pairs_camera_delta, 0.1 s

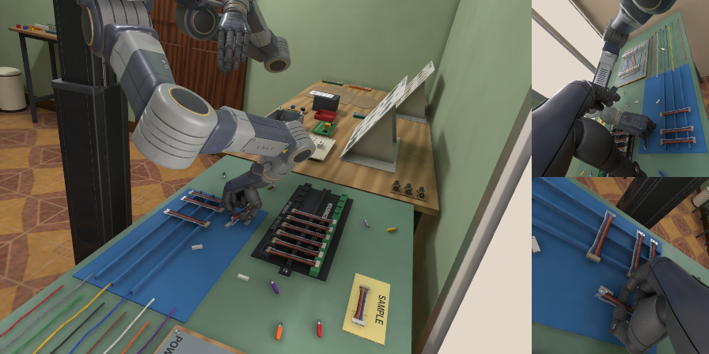R -61 99 871, -6 92 38, -87 -24 44, 0, tips 18 38 106, 19 53 108, 7 44 67, -10 41 60, -22 40 54. L -102 -268 909, -10 98 19, -9 -20 98, 96, tips 15 12 123, 21 -106 124, 4 -106 125, -13 -107 122, -28 -104 102. Base. Camera 490, 12 -89 -44

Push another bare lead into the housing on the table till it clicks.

R: position x=+0 y=-3 z=-1 thumb thumb_x=+0 thumb_y=+1 thumb_z=+0 index index_x=+0 index_y=-1 index_z=+0 middle middle_x=+0 middle_y=+0 middle_z=+3 ring ring_x=+0 ring_y=-1 ring_z=+2 little little_x=+1 little_y=-1 little_z=+2 | L: position x=+0 y=+0 z=+0 | base forward=+0 left=+0 turn_left=+0.0
